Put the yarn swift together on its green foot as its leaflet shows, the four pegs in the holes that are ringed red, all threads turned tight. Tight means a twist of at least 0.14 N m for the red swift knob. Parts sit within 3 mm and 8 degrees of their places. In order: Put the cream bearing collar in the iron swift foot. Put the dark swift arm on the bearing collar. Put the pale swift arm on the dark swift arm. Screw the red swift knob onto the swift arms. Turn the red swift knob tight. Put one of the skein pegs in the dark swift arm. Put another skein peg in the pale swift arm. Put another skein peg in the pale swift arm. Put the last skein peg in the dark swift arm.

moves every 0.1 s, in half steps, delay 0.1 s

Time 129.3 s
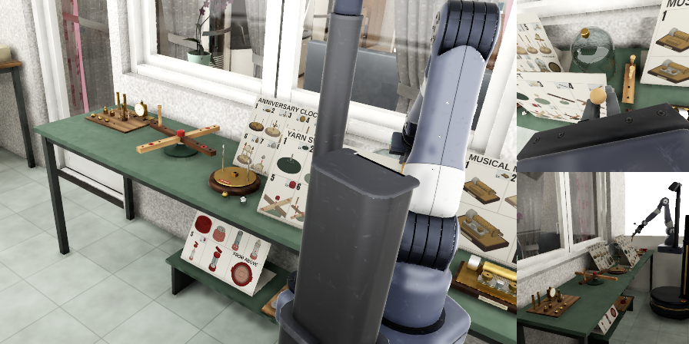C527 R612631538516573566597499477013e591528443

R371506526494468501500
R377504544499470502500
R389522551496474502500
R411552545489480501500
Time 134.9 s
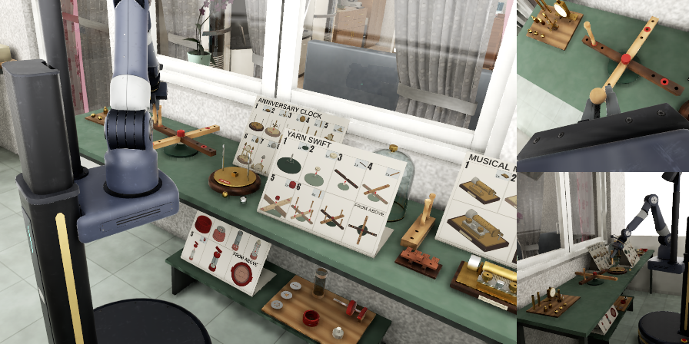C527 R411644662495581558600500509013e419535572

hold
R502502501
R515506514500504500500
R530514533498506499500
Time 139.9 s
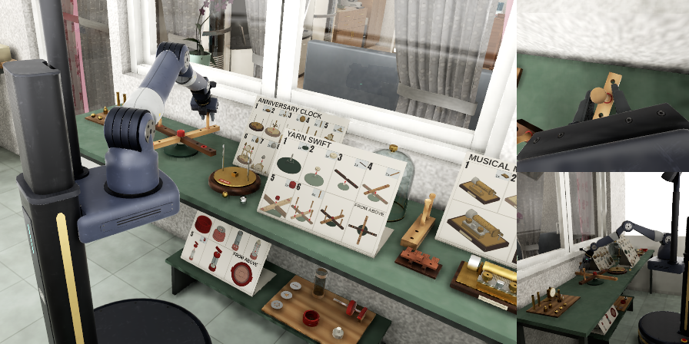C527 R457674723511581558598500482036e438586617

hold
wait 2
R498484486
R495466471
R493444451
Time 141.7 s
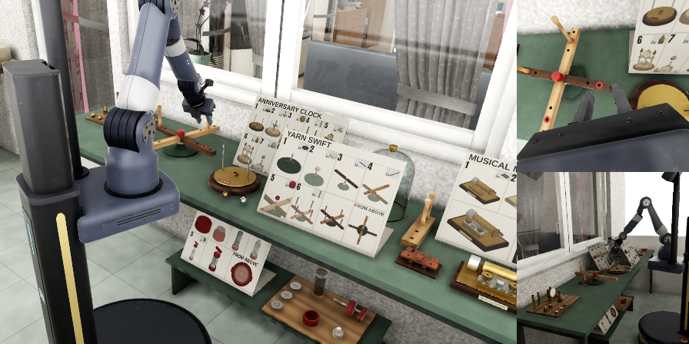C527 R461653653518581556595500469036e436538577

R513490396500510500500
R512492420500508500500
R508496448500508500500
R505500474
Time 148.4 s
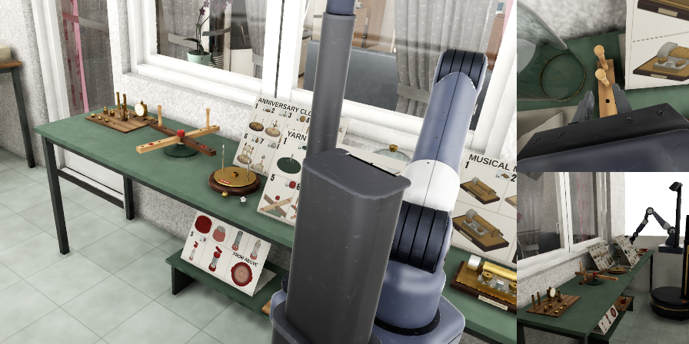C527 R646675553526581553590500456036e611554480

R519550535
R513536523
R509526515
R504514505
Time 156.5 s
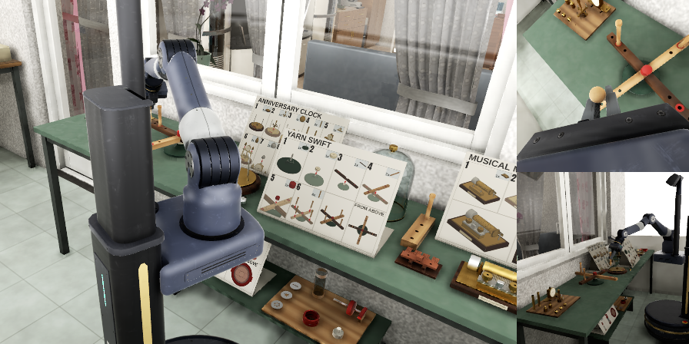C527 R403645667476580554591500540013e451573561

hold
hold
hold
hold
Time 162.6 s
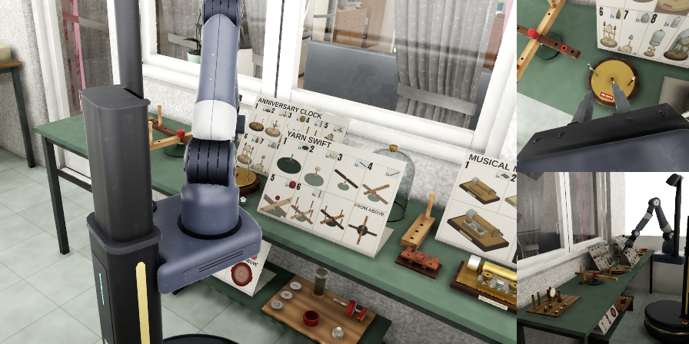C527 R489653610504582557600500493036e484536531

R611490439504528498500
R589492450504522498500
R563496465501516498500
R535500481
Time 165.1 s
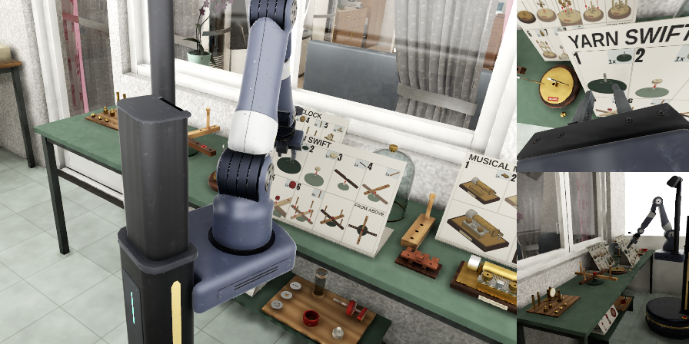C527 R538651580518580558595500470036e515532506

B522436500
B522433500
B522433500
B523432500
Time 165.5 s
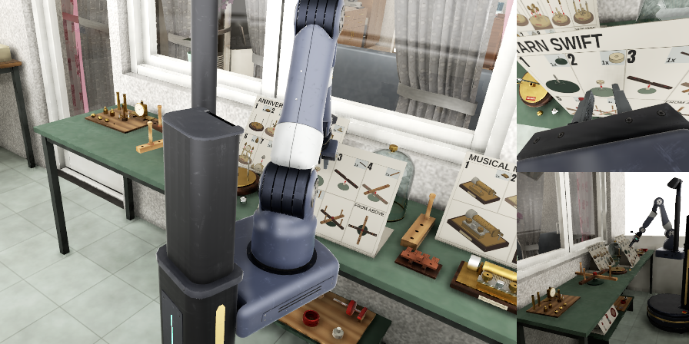C527 R562651565518580558595500470036e539532490

B523432500
B522434500
B522437500
B521439500
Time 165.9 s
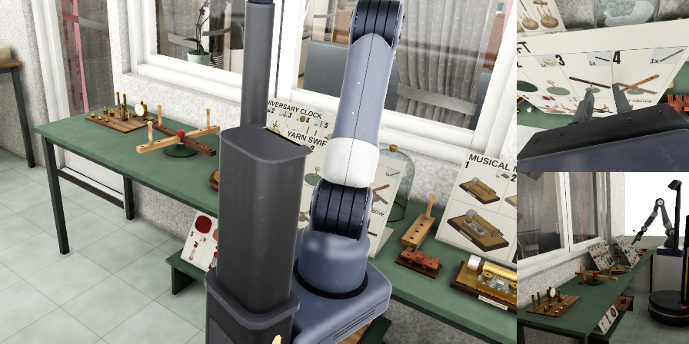C527 R588651548518580558595500470036e565532474

B519443500
B517448500
B516453500
B514460499
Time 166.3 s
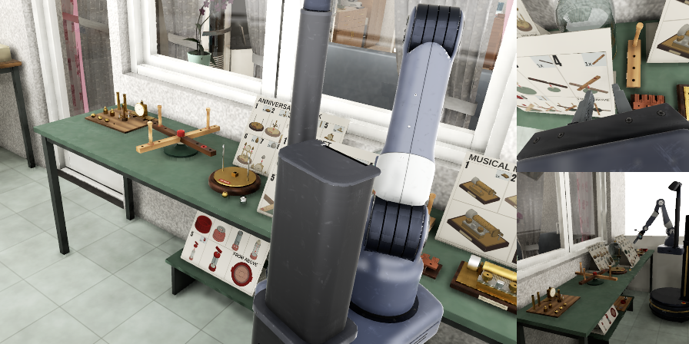C527 R610651534518580558595500470036e587532459

B512466499
B509473500
B506480501
B504488500
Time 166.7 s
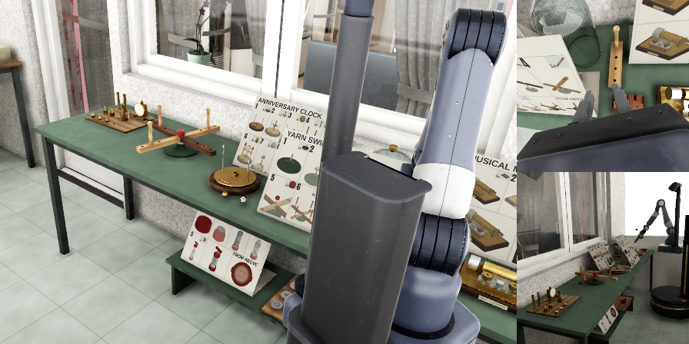C527 R624651525518580558595500470036e600532451

hold
hold
hold
hold
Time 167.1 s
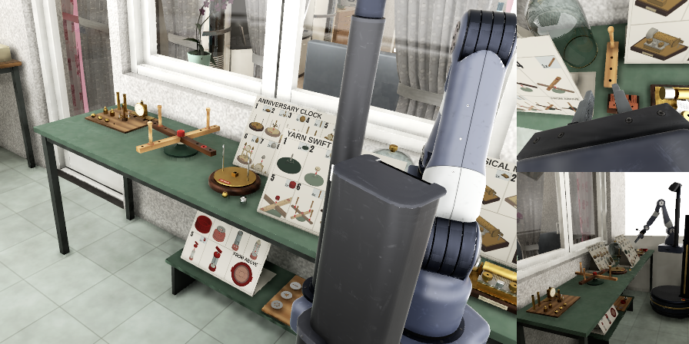C527 R626651523518580558595500470036e603532449

R503502500
R510510513500502500500
R522520530
R540532553497504500500
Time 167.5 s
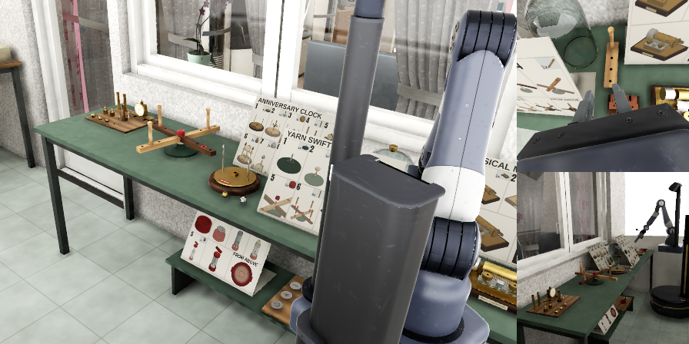C527 R627652524518580558595500469036e603533450

R555542573497506500500
R565548586499508502500
R566550589500508500500
R566550589501506498500
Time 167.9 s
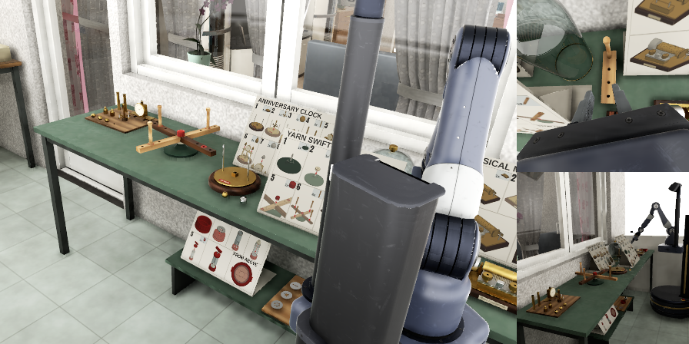C527 R638660539520581555594500465036e610542465

R566552589503506500500
R560560586503504500500
R550570579503502500500
R536568561
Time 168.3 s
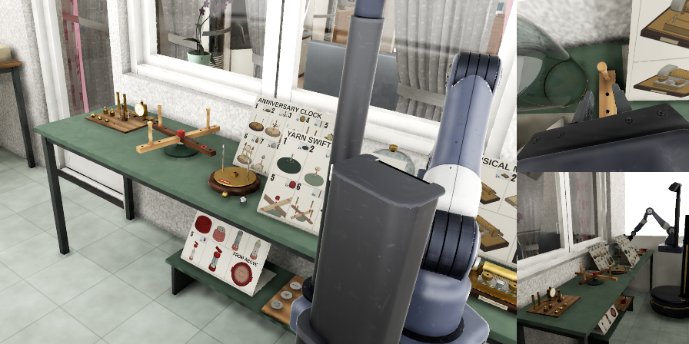C527 R651671559523580555592500462036e619557480

R523558543
R512542527
R507528518
R504514508
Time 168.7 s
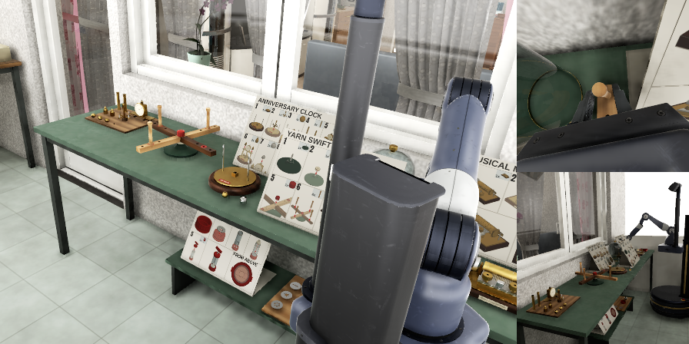C527 R657684570523580555592500461036e623572489

hold
hold
hold
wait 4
R500498497501500498464
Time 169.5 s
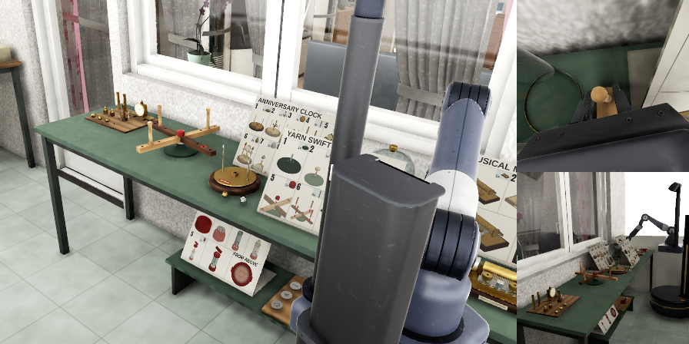C527 R657686571523580555592500461036e624574490

hold
hold
hold
hold
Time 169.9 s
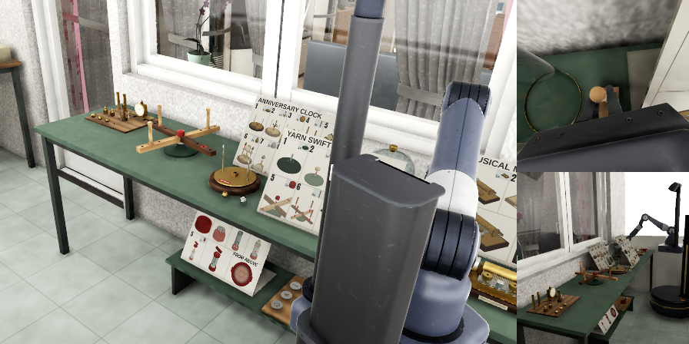C527 R657685571523580556592500461014e623573490

hold
R500490497
R500470497
R500440497
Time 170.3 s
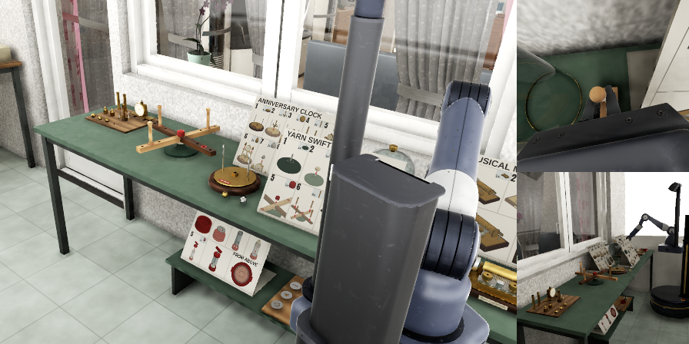C527 R657684571523580556592500461013e623573490

R498410496503500500500
R487398480502500497500
R469408448502500494500
R451430422501500496500
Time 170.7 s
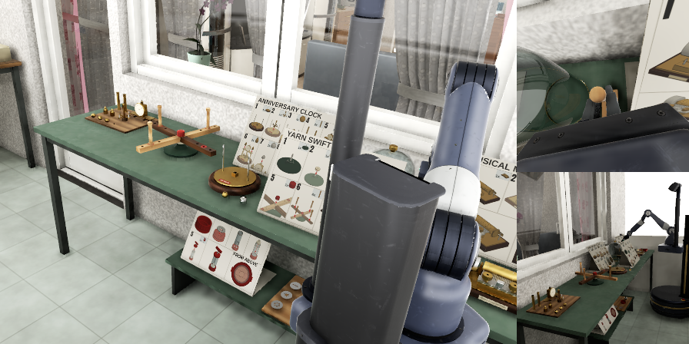C527 R655665568525578557592499461013e620561483

R439456405498498499500
R433472400497496500500
R428476397496494502500
R423476400498492503500
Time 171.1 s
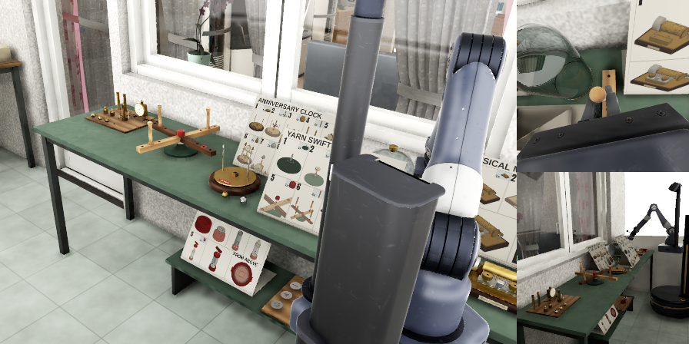C527 R642655548525578557593498463013e612544468

R415478404499490504500
R405480417498486503500
R392480434497480500500
R385484469498476499500
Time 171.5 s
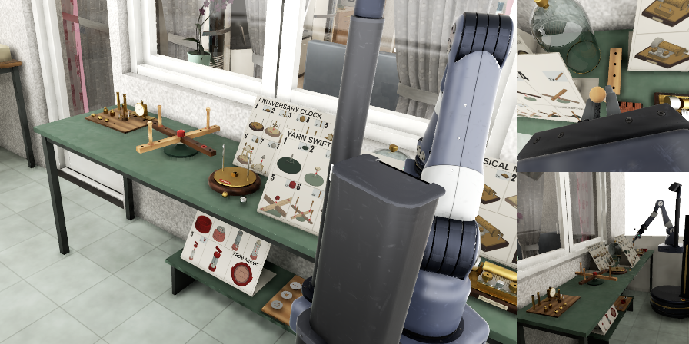C527 R624649529518580558596499472013e603534452

R380490511498472499500
R382498548498472499500
R384502565498472499500
R387502572500474500500
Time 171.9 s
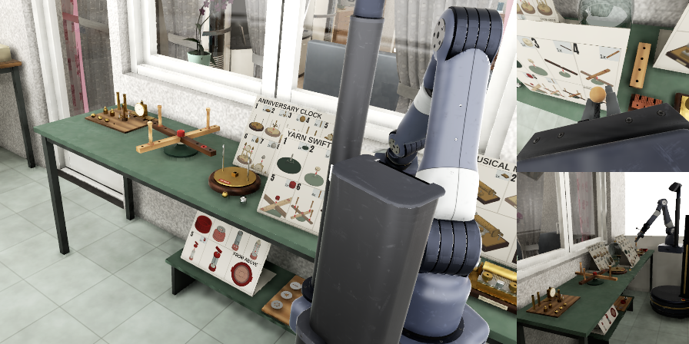C527 R600646533507580559600497491013e595531448

R388502573502476504500
R389502576501476506500
R390500574502476504500
R391500573503478502500
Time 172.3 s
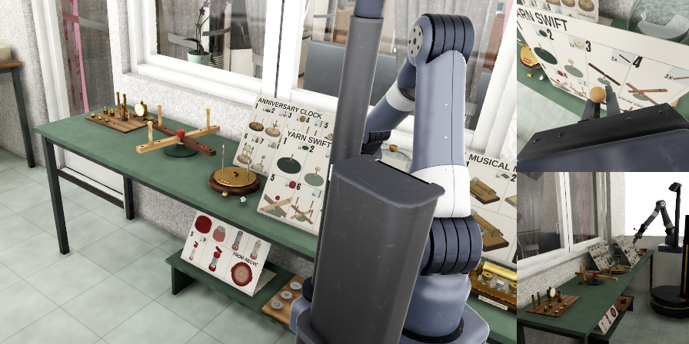C527 R577645549496580559600499509013e588536457

R392500571502480501500
R392500571499480502500
R392502571499482502500
R396502569499482502500
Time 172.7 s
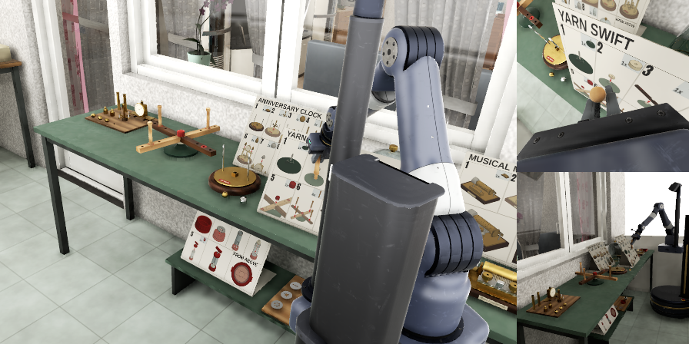C527 R553645565487580558597499523013e579543468

R401500565502484501500
R417500555502488501500
R442502539503492502500
R469502521503494502500
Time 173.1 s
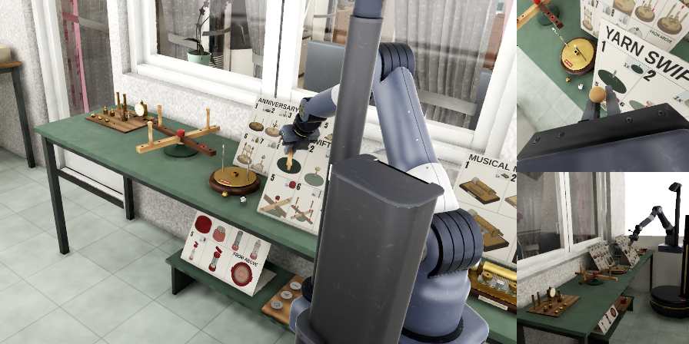C527 R534645578481580556594500533013e571552477

R487500507
hold
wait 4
R503502500
hold
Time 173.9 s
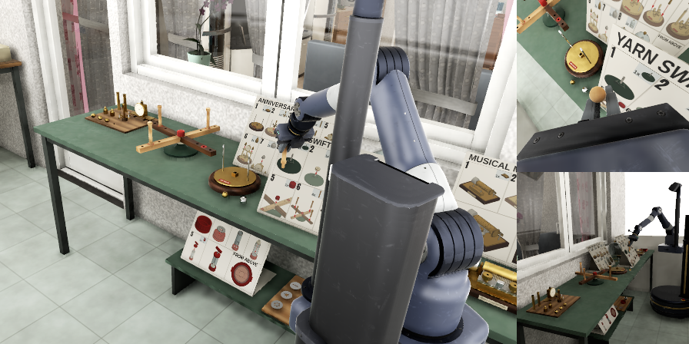C527 R531645580479580557594500535013e569555479

R503500500
hold
hold
hold
B499504500
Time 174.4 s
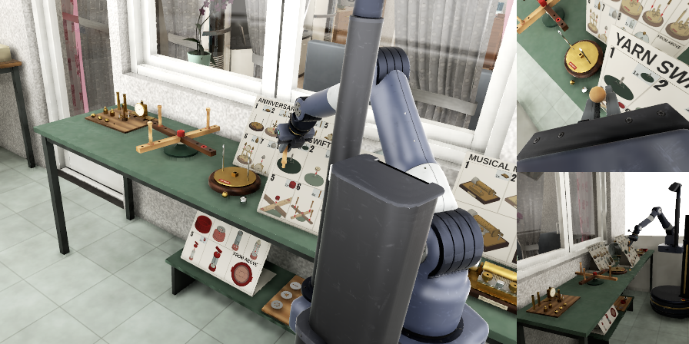C527 R532645580479580557594500535013e569555479

B496512500
B492521500
B489529500
B487537500
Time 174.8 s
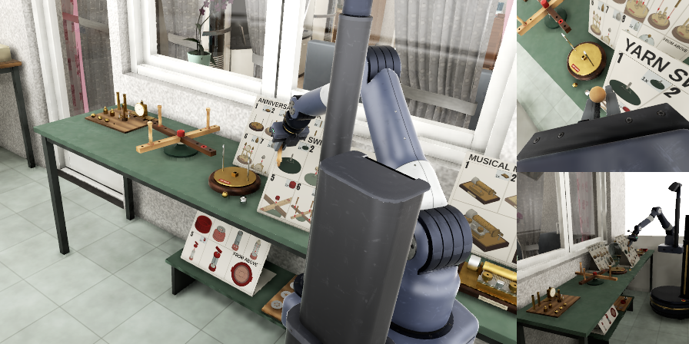C527 R526645584479580557594500535013e565555482

B485544500
B483550499
B480555499
B479559500
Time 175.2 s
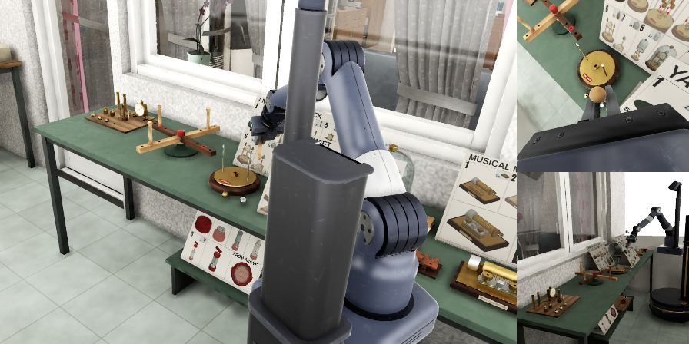C527 R509645595479580557594500535013e549555492

B478562500
B477565500
B476566500
B477566500
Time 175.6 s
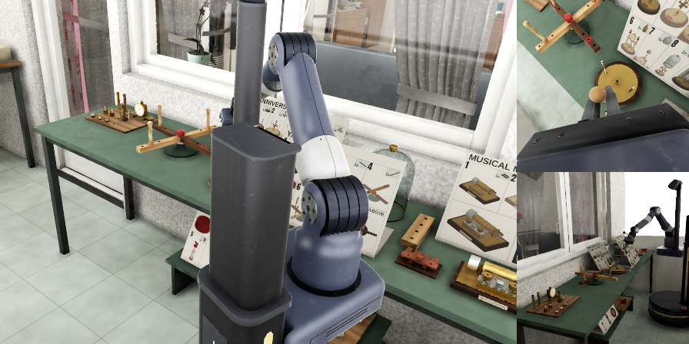C527 R484645610479580557594500535013e525555507

B477565499
B478562499
B479559500
B481555500
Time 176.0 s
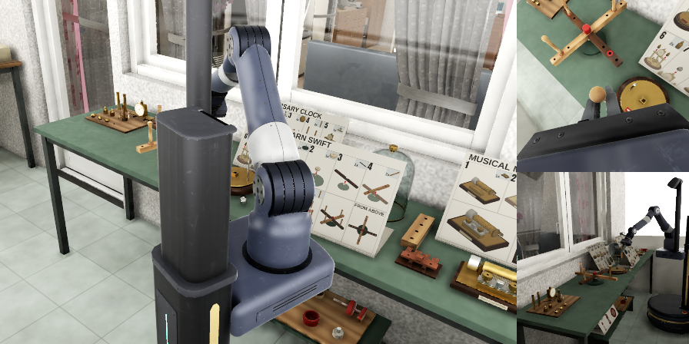C527 R460645626479580557594500535013e500555523

B483549500
B485542500
B487535500
B490528499
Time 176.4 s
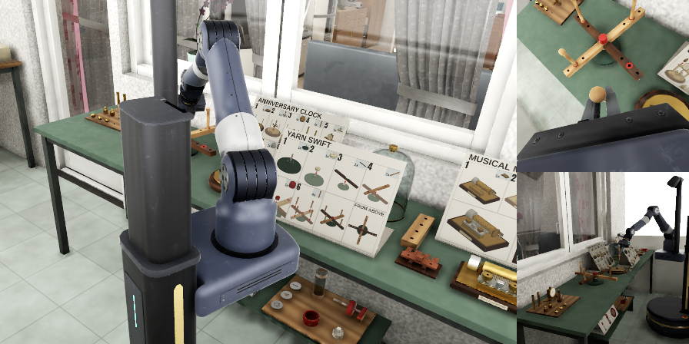C527 R442645638479580557594500535013e481555535

B494519500
B496511500
hold
hold
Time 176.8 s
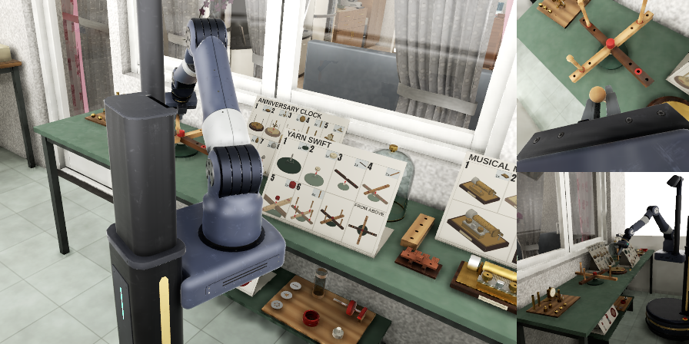C527 R435645642479580557594500534013e473555541

hold
hold
hold
hold
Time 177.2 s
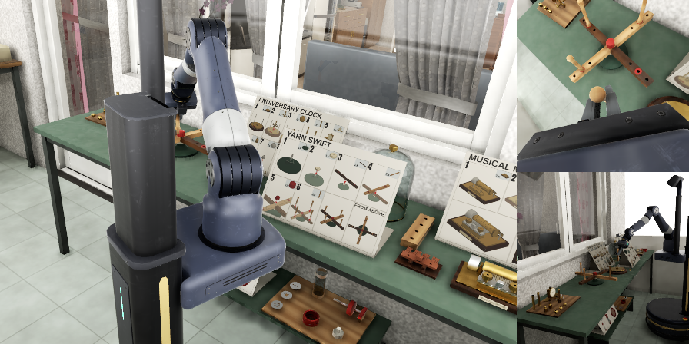C527 R435645642479580557594500535013e473555541

R510508510500502500500
R522518524500504500500
R536532542498508499500
R547542556498510499500
R556550568500512500500
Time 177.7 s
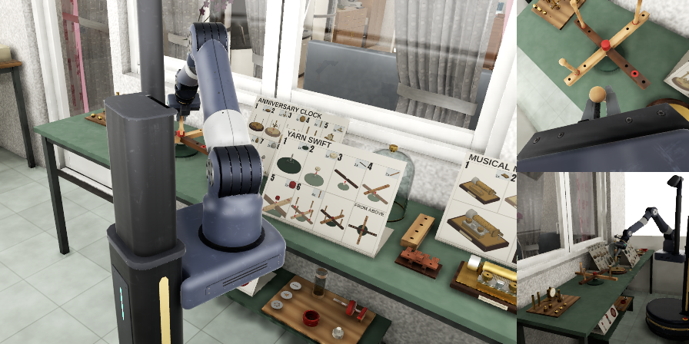C527 R439648647481580557595500532013e474559545

R559552571500512500500
R556550568500512500500
R549544560502510501500
R537532544504506501500
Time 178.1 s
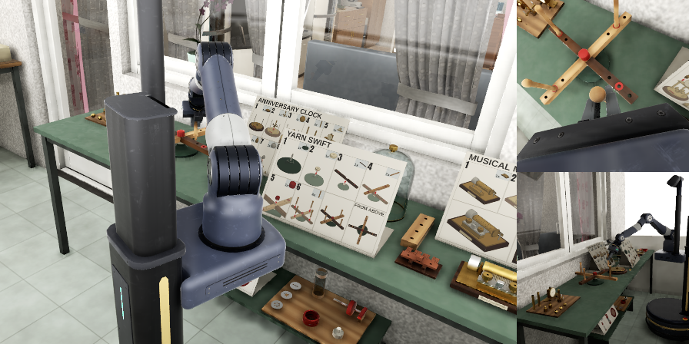C527 R451659662486581557597500523013e477574556

R522518527504504501500
R511508511
hold
hold
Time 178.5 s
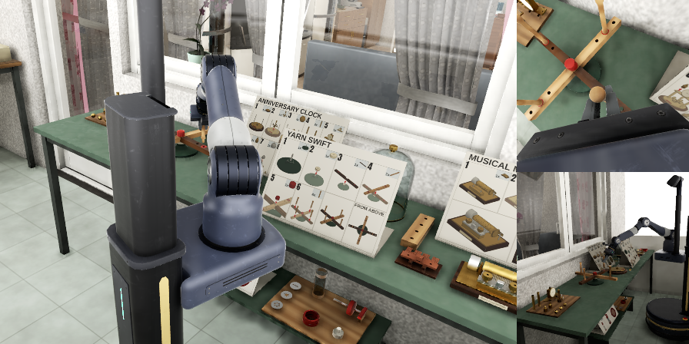C527 R457664670488580559598500520013e479581560

hold
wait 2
R498498499
hold
hold
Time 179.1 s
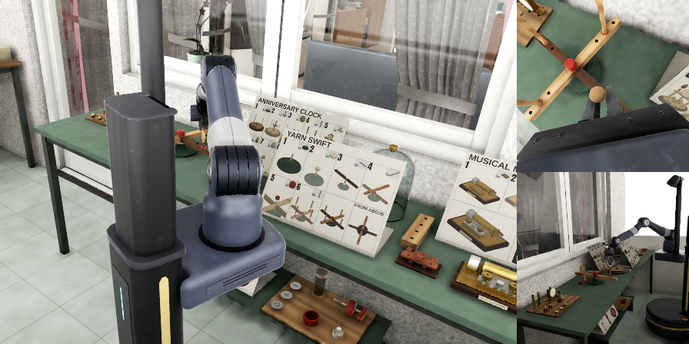C527 R457664670488579560598500520013e479581560

R500500497
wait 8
R503508500
R504514501
R504520501
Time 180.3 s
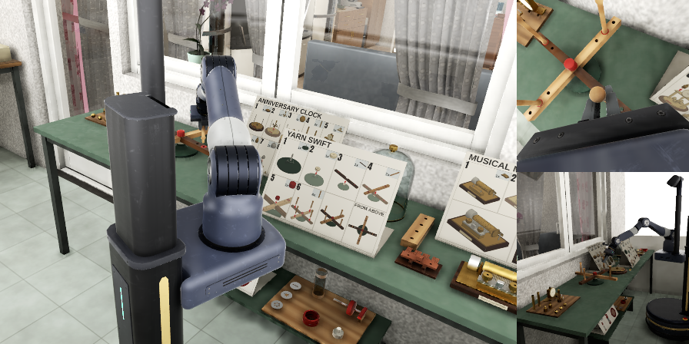C527 R457665670488580559598500520013e479582560

R501520498
R500522497
R500518497
R501512498
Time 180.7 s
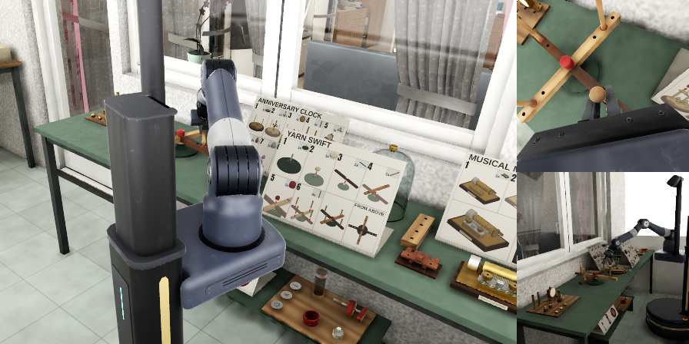C527 R457669670488579559598500520013e479584561

R501506498
hold
R500502497
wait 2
R501510498
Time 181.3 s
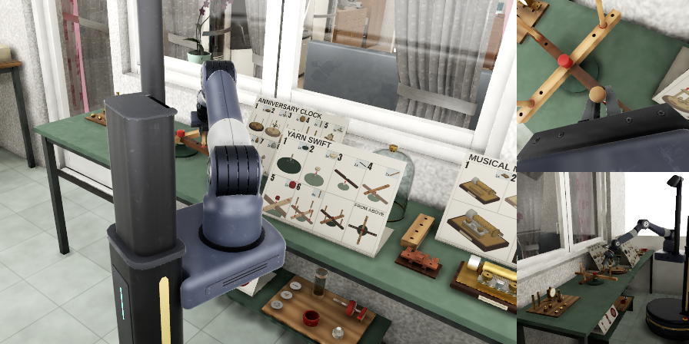C527 R457670670488579560598500520013e479585562

R501518498
R501516498
R500508497500502500523
R500504497
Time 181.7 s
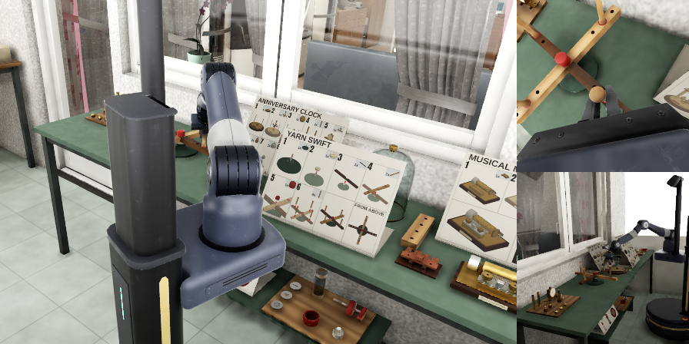C527 R457673670488579559598500520013e479587562

R500502497500500500500
hold
hold
hold
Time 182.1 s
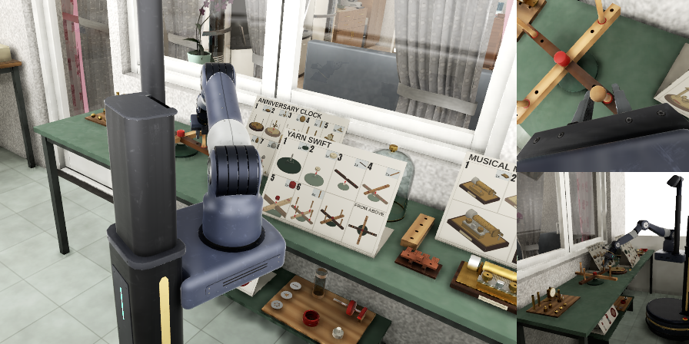C527 R457674670488580559598500519036e479587562

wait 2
R503486487
R504468475
R508446460
R510434450
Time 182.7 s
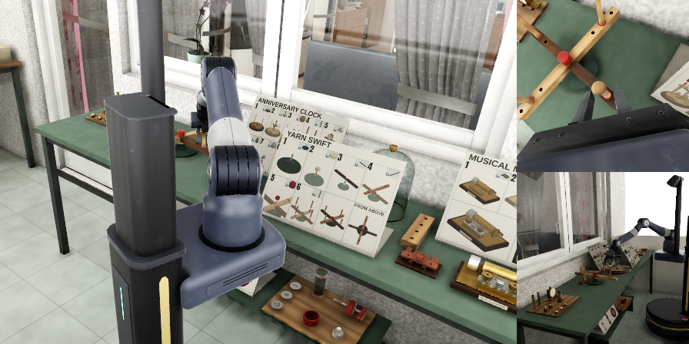C527 R458669667488580559598500519036e479583560

R510420447
R510416450
R508416453
R508420456
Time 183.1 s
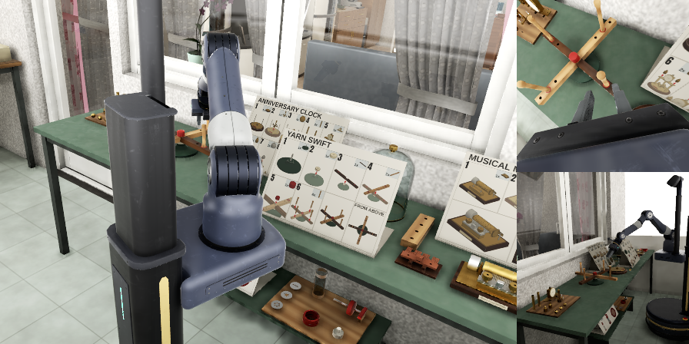C527 R460652656488579560598500519036e481565551

R506442466
R504460478
R504482488
hold
